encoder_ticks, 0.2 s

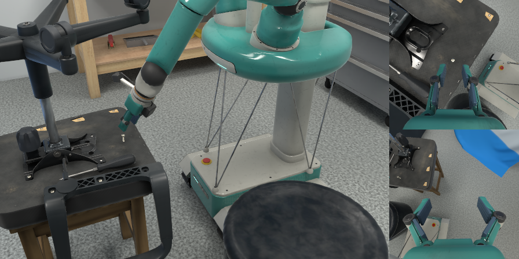R joints 19 2 137 106 5 38, 458 -298 907, 65 12 -75, 19 -98 1, 96. L joints 15 59 91 36 21 72, 582 179 661, 26 -46 -85, -85 -53 3, 35. Torso joints 462. Camera 794 1208 1284, -32 -78 -53, -92 39 -1
2267,2075,3610,3252,2100,2482,96,2223,2714,3088,2453,2289,2865,35,462

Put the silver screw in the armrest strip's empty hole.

2267,2075,3610,3252,2100,2482,96,2207,2755,3049,2536,2283,2781,34,462
